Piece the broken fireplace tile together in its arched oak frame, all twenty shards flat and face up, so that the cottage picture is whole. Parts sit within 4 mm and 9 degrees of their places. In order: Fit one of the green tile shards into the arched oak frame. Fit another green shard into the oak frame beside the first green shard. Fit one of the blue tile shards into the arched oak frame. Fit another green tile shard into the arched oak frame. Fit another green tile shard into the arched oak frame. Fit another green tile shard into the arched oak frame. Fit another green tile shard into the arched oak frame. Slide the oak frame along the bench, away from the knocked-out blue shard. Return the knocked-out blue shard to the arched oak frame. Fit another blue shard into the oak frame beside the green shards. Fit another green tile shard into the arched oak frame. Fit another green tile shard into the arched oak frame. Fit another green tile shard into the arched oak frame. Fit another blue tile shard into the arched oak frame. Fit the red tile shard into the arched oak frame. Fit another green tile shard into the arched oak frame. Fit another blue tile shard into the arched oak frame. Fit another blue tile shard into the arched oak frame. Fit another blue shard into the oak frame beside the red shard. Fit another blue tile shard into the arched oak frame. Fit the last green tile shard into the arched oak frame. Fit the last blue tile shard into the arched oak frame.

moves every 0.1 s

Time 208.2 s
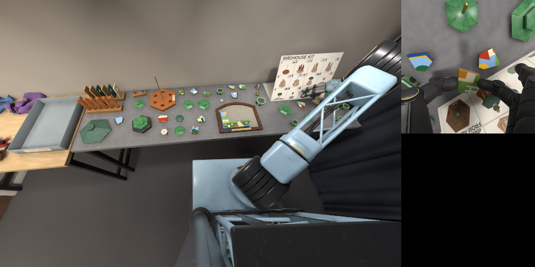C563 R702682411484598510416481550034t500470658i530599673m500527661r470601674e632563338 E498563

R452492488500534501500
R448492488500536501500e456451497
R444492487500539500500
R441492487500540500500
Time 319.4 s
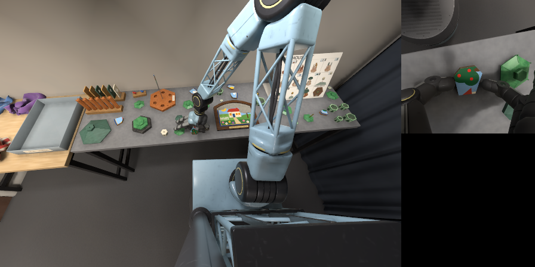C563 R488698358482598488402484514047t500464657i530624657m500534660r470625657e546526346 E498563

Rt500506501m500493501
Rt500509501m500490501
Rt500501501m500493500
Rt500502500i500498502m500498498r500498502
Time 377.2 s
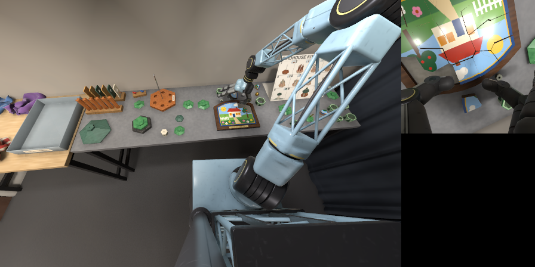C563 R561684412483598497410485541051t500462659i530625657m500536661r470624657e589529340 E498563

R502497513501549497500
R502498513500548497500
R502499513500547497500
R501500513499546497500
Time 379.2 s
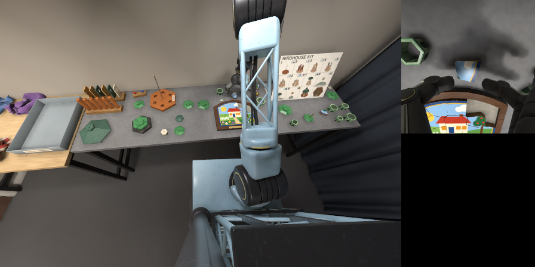C563 R565689433503600500600497506051t500462659i530624657m500536661r470624657e533538357 E498563

R500507501
R500514502500499500500
R500517501
R501514500
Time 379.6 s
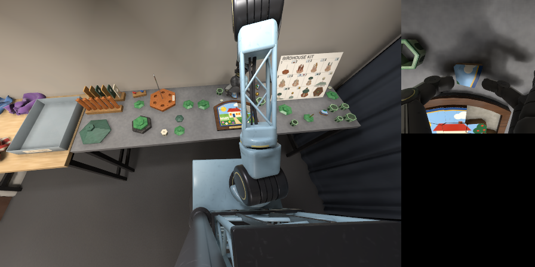C563 R564694433503600500600497507051t500462659i530624657m500536661r470624657e534540359 E498563

R501510499
R501507500
R500504500
hold
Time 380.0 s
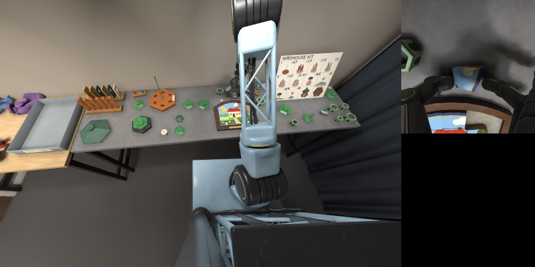C563 R565696433503600500600497507051t500462659i530624657m500536661r470624657e534542361 E498563

hold
Rt500502499m500498499
Rt500505499m500494499
Rt500508499m500491499
Rt500506500m500494500
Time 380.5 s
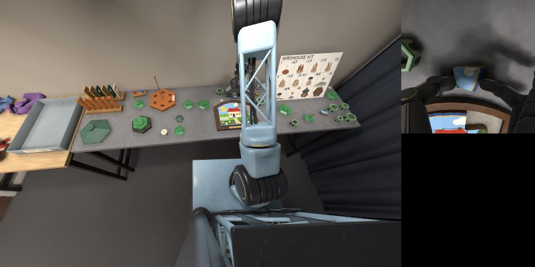C563 R565696433503600500600497507042t500466659i530624657m500531661r470624657e534542361 E498563

Rt500500498i500498502m500498498r500498502
Rt500501498i500493506m500497498r500495505
Ri500493506r500493506
R500498500t500505498i500492506m500493498r500492506
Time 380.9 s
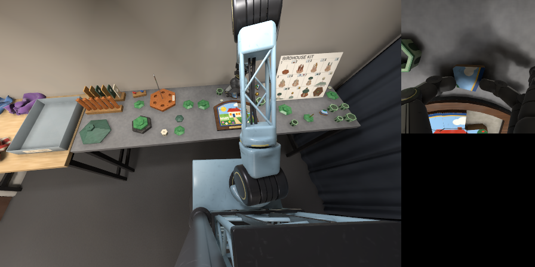C563 R565696433503600500600497507042t500466658i530618662m500531660r470619662e534542361 E498563

R500495500t500506499i500492506r500492506
R500491500i500492506r500492506
R500488500i500492505m500492498r500492505
R500486500t500505498i500492505r500492505
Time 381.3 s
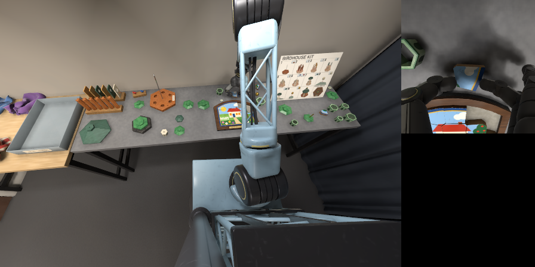C563 R565693433503600500600497507041t500467659i530608669m500531661r470609669e534540359 E498563

R500486500i500492505m500492497r500492505
R500491500i500492505r500492505
Ri500493504r500492504
hold
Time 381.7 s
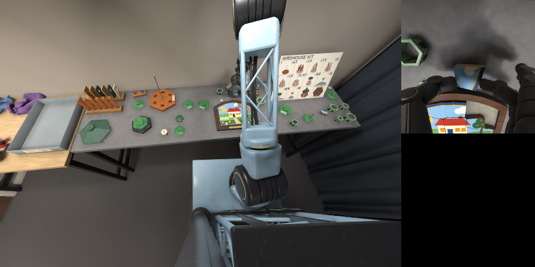C563 R565690433503600500600497507041t500467659i530600675m500531661r470599674e534538357 E498563

hold
R500496500i500498501r500496501
R500493500
R500490500
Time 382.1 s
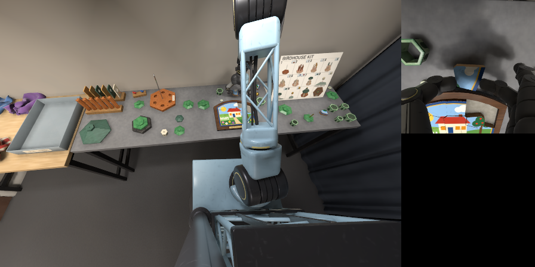C563 R565688433503600500600497507041t500467659i530598675m500531661r470594676e534538357 E498563

R500490500500499500500
R501493498500495500500
R502497495500488500500
R506500487499475500500
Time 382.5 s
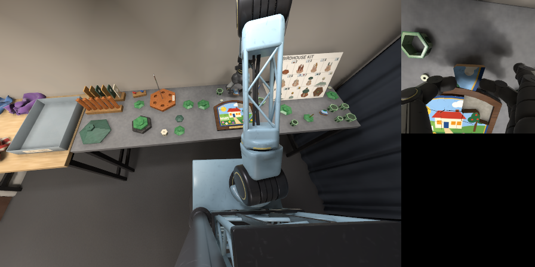C563 R565686432503600501598497519041t500467659i530598676m500531661r470594676e535535355 E498563

R509501479499462500500
R512502472500455500500
R512502469500453500500
R513502468500452500500
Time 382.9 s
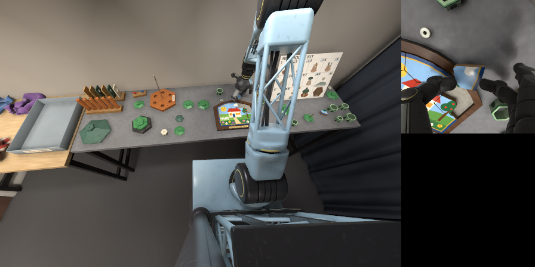C563 R570687421503600502567496574041t500467659i530598676m500531661r470594676e546529350 E498563

R513502469500452500500
R512502471500453500500
R510502475500456500500
R507501482499468500500
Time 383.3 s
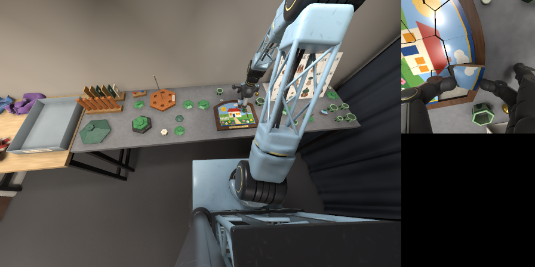C563 R574688410502600505509495599041t500467659i530598676m500531661r470594676e559524343 E498563

R504500490499481500500
R501500497499492500500
hold
hold
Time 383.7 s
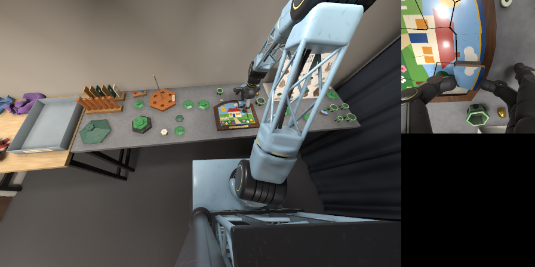C563 R575688409502600504498496600041t500467659i530598676m500531661r470594676e563523341 E498563

hold
R500502500
R500505501499500499500
R500507501t500504498r500501500
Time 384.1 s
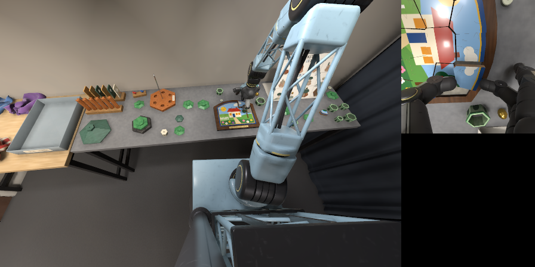C563 R575689409502600503498497600041t500467659i530598676m500531661r470594676e562524342 E498563

R499506501i500500499r500502500
R500505499i500501499m500493497r500503499
R499503499i500501499
R499503499
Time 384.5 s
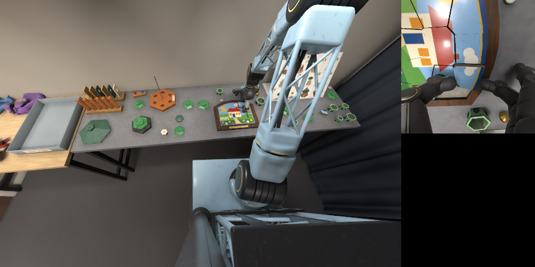C563 R575691409502600503498497600041t500467659i530598675m500531661r470597675e562525344 E498563

R500503499
R500503500i500501499r500502499
hold
R499500500
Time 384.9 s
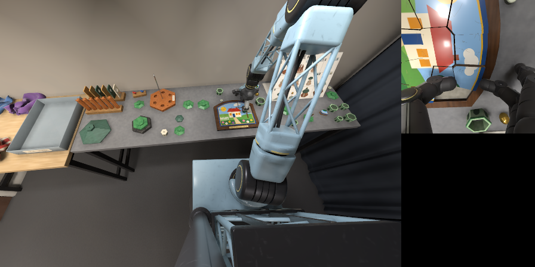C563 R575692409502600503498497600041t500467658i530599674m500531661r470599674e562526345 E498563

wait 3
Rt500502500m500496499
Rt500500501m500499500
Rt500499500m500501500
hold
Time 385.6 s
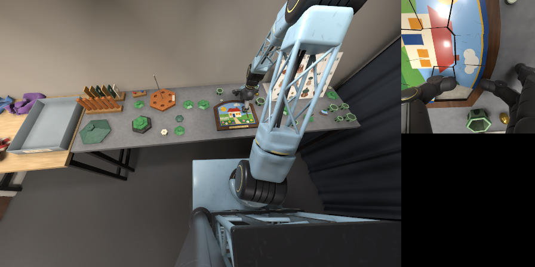C563 R575692409502600503498497600042t500466659i530599674m500531661r470599674e562526345 E498563

Rt500498500m500502500
Rt500497500m500502500
Rt500496500m500502500
Rm500502500
Rt500497500
hold
